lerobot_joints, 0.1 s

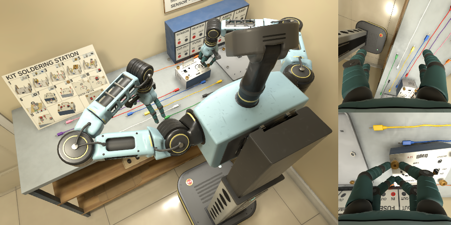R joints 89 43 -94 99 85 -83 -33, 507 -168 105, 9 0 -100, 1 100 0, 13, tips 18 -14 131, 19 15 131, -19 7 131, -19 -5 132. L joints 145 78 -125 143 -69 94 83, 298 245 216, 0 0 -100, 94 35 1, 112, tips 19 66 131, 19 -66 131, -19 -66 131, -19 66 131. Torso joints 662. Base. Camera -211 353 963, 51 -20 -84, -43 -90 -5
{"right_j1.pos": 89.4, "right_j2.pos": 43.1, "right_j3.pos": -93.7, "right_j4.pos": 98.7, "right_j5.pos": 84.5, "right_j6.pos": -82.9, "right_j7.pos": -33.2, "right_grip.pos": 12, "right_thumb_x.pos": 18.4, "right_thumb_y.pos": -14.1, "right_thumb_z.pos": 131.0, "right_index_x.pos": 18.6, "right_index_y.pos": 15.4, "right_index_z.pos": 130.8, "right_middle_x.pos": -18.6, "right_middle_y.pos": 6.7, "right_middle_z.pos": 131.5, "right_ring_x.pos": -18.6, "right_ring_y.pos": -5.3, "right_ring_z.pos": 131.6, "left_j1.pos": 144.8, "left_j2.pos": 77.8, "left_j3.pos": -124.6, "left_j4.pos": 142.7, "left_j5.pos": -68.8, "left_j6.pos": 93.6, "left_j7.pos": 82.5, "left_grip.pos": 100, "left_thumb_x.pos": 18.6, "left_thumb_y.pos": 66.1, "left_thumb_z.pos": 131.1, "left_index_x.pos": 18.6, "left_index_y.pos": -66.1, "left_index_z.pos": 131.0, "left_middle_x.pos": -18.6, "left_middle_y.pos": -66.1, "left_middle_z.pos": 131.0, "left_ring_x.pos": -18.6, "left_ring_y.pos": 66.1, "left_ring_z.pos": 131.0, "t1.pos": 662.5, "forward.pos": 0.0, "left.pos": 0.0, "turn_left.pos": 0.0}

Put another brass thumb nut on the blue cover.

{"right_j1.pos": 89.0, "right_j2.pos": 43.0, "right_j3.pos": -94.2, "right_j4.pos": 99.4, "right_j5.pos": 83.0, "right_j6.pos": -82.2, "right_j7.pos": -31.8, "right_grip.pos": 0, "right_thumb_x.pos": 18.4, "right_thumb_y.pos": -10.5, "right_thumb_z.pos": 129.9, "right_index_x.pos": 18.6, "right_index_y.pos": 9.8, "right_index_z.pos": 129.4, "right_middle_x.pos": -18.6, "right_middle_y.pos": -0.8, "right_middle_z.pos": 129.0, "right_ring_x.pos": -18.6, "right_ring_y.pos": 2.1, "right_ring_z.pos": 128.4, "left_j1.pos": 144.8, "left_j2.pos": 77.8, "left_j3.pos": -124.6, "left_j4.pos": 142.7, "left_j5.pos": -68.8, "left_j6.pos": 93.6, "left_j7.pos": 82.5, "left_grip.pos": 100, "left_thumb_x.pos": 18.6, "left_thumb_y.pos": 66.1, "left_thumb_z.pos": 131.0, "left_index_x.pos": 18.6, "left_index_y.pos": -66.1, "left_index_z.pos": 131.0, "left_middle_x.pos": -18.6, "left_middle_y.pos": -66.1, "left_middle_z.pos": 131.0, "left_ring_x.pos": -18.6, "left_ring_y.pos": 66.1, "left_ring_z.pos": 131.0, "t1.pos": 662.5, "forward.pos": 0.0, "left.pos": 0.1, "turn_left.pos": 0.0}
